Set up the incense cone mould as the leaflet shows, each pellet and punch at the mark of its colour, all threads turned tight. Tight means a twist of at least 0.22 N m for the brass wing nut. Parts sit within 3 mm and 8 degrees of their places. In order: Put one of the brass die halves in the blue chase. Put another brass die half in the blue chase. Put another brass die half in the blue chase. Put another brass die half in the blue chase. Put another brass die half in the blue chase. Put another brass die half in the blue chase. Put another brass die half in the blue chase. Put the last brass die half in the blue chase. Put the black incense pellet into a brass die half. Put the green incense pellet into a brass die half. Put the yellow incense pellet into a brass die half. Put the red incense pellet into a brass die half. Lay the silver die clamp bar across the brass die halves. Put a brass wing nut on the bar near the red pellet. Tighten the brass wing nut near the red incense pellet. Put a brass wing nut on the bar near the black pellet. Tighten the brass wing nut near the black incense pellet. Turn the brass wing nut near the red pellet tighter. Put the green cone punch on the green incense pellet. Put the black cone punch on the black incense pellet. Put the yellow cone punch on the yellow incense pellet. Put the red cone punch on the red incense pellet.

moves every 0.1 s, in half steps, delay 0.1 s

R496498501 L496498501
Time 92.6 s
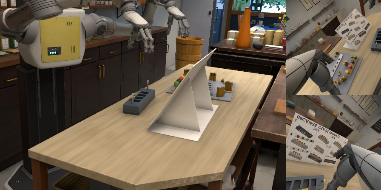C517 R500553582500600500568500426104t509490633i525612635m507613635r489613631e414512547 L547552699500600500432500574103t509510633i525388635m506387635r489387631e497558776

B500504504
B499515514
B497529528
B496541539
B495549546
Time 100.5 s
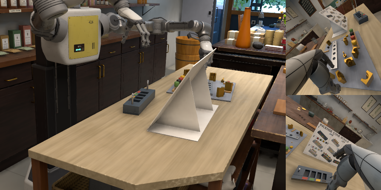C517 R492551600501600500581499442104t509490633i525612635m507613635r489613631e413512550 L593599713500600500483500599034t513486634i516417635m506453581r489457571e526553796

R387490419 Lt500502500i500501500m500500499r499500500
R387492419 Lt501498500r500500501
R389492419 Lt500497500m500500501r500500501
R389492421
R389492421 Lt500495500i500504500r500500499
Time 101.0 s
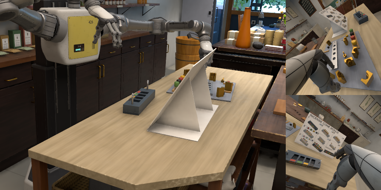C517 R464549580501600500581499442104t509490633i525612635m507613635r489613631e371514546 L593599713500600500483500599031t513484634i517419635m507453580r489457572e526553796

R389492421 L498498502t501485497i501515497m500500498r500500497
R391492423 Lt500497500i500502500m500499500r500500499
R391492423 Lt499503501i499494501m500500501r500500501
R391492421e389466611 Lt499507501
R393492423500502500500e413478599
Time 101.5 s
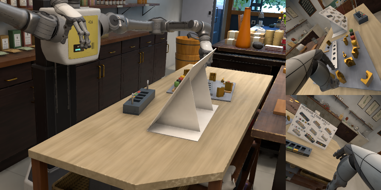C517 R435547559500600500581500442104t509490633i525612635m506613635r489613631e328507568 L593599713500600500483500599022t514477634i517423635m507453580r489457571e526553796

R403494431
R417496441
R439496457e472520526
R458496471e482552492
R474498482e490562476
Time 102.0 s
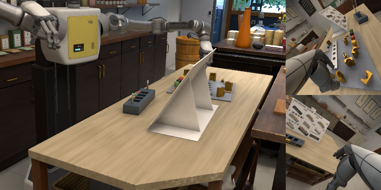C517 R413546543500600500581500441104t509490633i525612635m506613635r489613631e312505587 L593599713500600500483500599027t514480634i516419636m507453580r489457572e526553795

Re498538480
hold
hold
hold
hold
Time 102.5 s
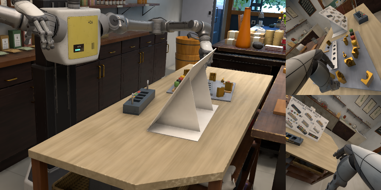C517 R410546540500600500581500441104t509490633i525612635m506613635r489613631e310513584 L593599713500600500483500599027t514480634i516419636m507453580r489457572e526553795

hold
hold
R496498502 L500500502
hold
hold
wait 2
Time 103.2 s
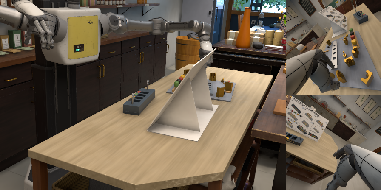C517 R410546540500600500581500441104t509490633i525612635m506613635r489613631e310513584 L593599713500600500483500599027t514480634i516419636m507453580r489457572e526553795

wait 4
L496506498
L494514496
L496524496
L498528498
L498528500
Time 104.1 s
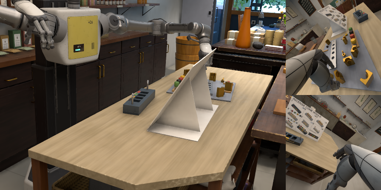C517 R410546540500600500581500441104t509490633i525612635m506613635r489613631e310513584 L593603713500600500483500599027t514480634i516419636m507453580r489457572e526555795

L496520500
L498510500
hold
L498498502
hold
Lt500498500i500503499
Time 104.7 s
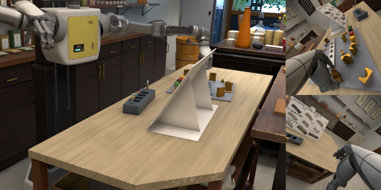C517 R410546540500600500581500441104t509490633i525612635m506613635r489613631e310513584 L593607712500600500483500599027t514480634i516419636m507453580r489457572e526557795

Lt501495500i500506499
Lt501495500i500505500
Lt501496500i500504500
Lt501497500i500504500
Lt500501500i500501500
Lt500494499i501507499m500500499r500500499
Lt501486497i502514497m500500496r500500497
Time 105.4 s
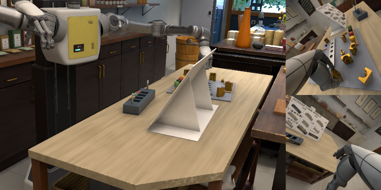C517 R410546540500600500581500441104t509490633i525612635m506613635r489613631e310513584 L593607713500600500483500599020t514475634i516425635m507453580r489457571e526557795

L498494500t501482496i502517495
L498474500t501483496m500500496r500500497
L494450494t501482495i502518495m500500497r500500497
L478428474500494500500t501481495m500500497r500500497
L459422447500488500500t501481495m500500497r500500497e504462500
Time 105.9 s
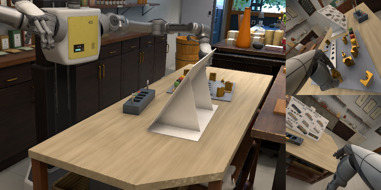C517 R410545540500600500581500441104t509490633i525612635m506613635r489613631e310513584 L592600712500600500483500598017t515474634i517427635m507453574r489456567e526555795

L441440421500482500500t501482496m500500497r500499497
L427466403498480500500t501482496m500500497r500499497
L421486395498478500500t501482495m500500497r500499497
L419494393498474500500t501482495m500499497
L419498393498472500500t501482495r500499498
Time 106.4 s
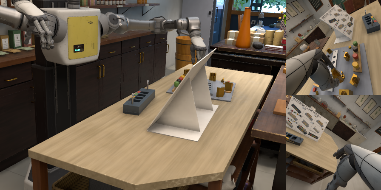C517 R410546540500600500581500441104t509490633i525612635m506613635r489613631e310513584 L576590689500600501466499594017t515473634i517427635m507453570r489455562e529551792

L419496393498472500500t501482495m500498499
L419496393498472500500t501482495r500498499
L419498393498470500500t501482495
L419498393500470500500t501482496
L419496393500470500500t501482496
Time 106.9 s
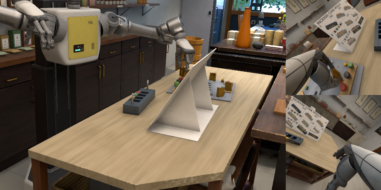C517 R410546540500600500581500441104t509490633i525612635m506613635r489613631e310513584 L555590661500600500442500582018t515473634i517427635m507451568r489453560e539564770

L419496393500470500500t501482495
L419498395500470500500t501482495
L419498393500470500500t501482495e504508338
L419498393500470500500t501482495e502468346
L421496395500472498500t501482495e502422358
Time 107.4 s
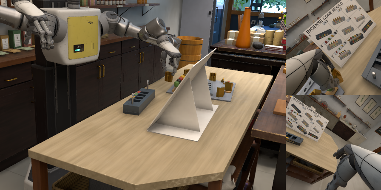C517 R410546540500600500581500441104t509490633i525612635m506613635r489613631e310513584 L535590632499600500422499563018t515473634i517427635m507451568r489453560e545571730

L421496397500472498500t501482495e494396360
L421496397498474500500t501482495e480390364
L421496397498474502500t501482495e462392365
Re504502494 L421494397498476502500t501482495e444390365
L421496397498478500500t501482495e428402371
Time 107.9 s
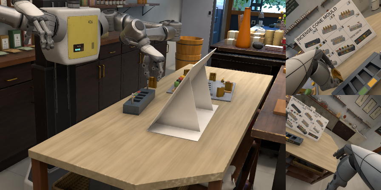C517 R409546540500600500581500441104t509490633i525612635m506613635r489613631e310513585 L514590604500600501409500542018t515473634i517427635m507451568r489453560e541547693

L425502403498480500500t501482495e420440383
L435508415498484502500t501482495e423480403
L457524445498492502500t501482496e447512437
L480534476t501482496e474522472
Re502502496 L496524496t501482495e490520492
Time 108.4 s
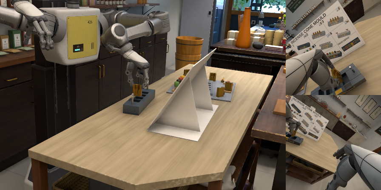C517 R409546540500600500581500441104t509490633i525612635m506613635r489613631e310513584 L499594583501600501404500529018t515473634i517427635m507451568r489453560e523534666

Lt501482495
L498496502t501482495
Lt501482495
Lt501482495
Lt501482495
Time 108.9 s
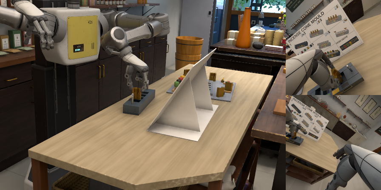C517 R409546540500600500581500441104t509490633i525612635m506613635r489613631e310514584 L498597582500600500404500529018t515473634i517427635m507451568r489453560e522537665

Lt501482495
L502498506t501482495
Lt501482495
Lt501482495
Lt501482495
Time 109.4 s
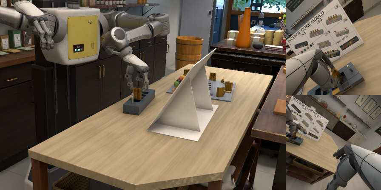C517 R409546540500600500581500441104t509490633i525612635m506613635r489613631e310514584 L499597582500600500404500529018t515473634i517427635m507451568r489453560e523537665

Lt501482495
Lt500482495
Lt500482495
Lt500482495
Lt500482495
Lt500482495
Lt500482495
L496498506t500482495
L494502506500498500500t500482495
L496506504t500482495
L498508504t500482495
L500508504t500482495
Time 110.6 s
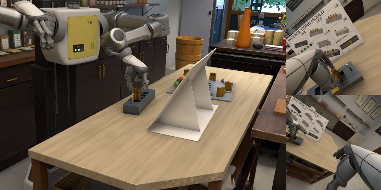C517 R409546540500600500581500441104t509490633i525612635m506613635r489613631e310514584 L498598583500600500404500529018t515473634i517427635m507451568r489453560e522538665

L500508504t500482495
L500510504t500482496
L500510504t500482496
L500508504t500482496
L500508504t500482495
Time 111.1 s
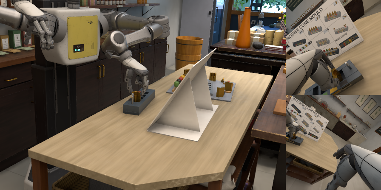C517 R409546540500600500581500441104t509490633i525612635m506613635r489613631e310514584 L498601583500600500404500529018t515473634i517427635m507451568r489453560e523539665

L500508504t500482495
L500510504t500482495
L500508504t500482495
L500508504t500482495
L498506504t500482495
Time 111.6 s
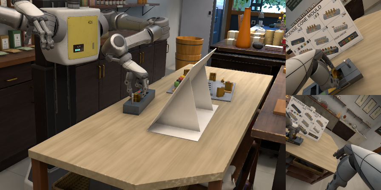C517 R409546540500600500581500441104t509490633i525612635m506613635r489613631e310514584 L498604583500600500404500529018t515473634i517427635m507451568r489453560e523542665

Lt500482495
Lt500483495
Lt500483495
Lt500483496
L500498504t500490498i502511498
Lt500498500i500502500
Lt500501500i500499500
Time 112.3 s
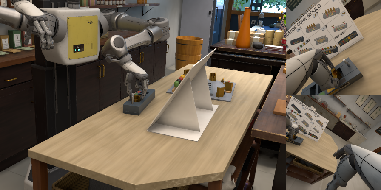C517 R409546540500600500581500441104t509490633i525612635m506613635r489613631e310514584 L498605584500600500404500529018t515473634i517426636m507451568r489453560e523542665

hold
Lt500501500i500500499
L500498502i500499500
Lt499504500i500496500
Lt499505500i500495500m500501505r500502504
Lm500502508r500501505
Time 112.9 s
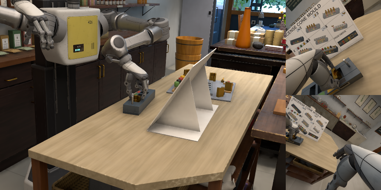C517 R409546540500600500581500441104t509490633i525612635m506613635r489613631e310514584 L498605583500600500404500529022t514476634i517423636m507451568r489453560e523542665

Lm500502508r500501506
L500488504m500500506r500501506
L502466506m500500504
L514446518r500502504e516464516
L535440544e535460540
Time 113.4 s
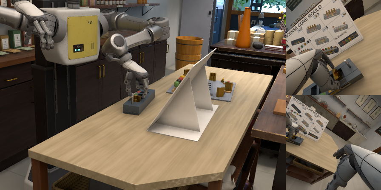C517 R409546540500600500581500441104t509490633i525612635m506613635r489613631e310514584 L499603584500600500404500529028t514480634i516419635m507453578r489455569e523541666

L559446571500498500500m500500501e555466569
L577466591500496500500e563480587
L587486601500494500500e563492599
L589496603502494500500e561492609
L589500605502494502500e553498613
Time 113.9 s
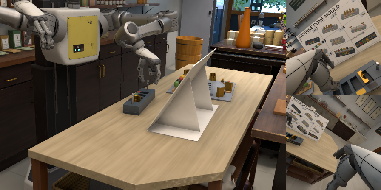C517 R410546540500600500581500441104t509490633i525612635m506613635r489613631e310514584 L514592601500600499404501527028t514480634i517419635m507453580r489457571e537534685

L589498605502494500500e546496619
L589498605502494500500e536494618
L589500605502494500500e528492622
L591500603502494500500
L589500603502494500500
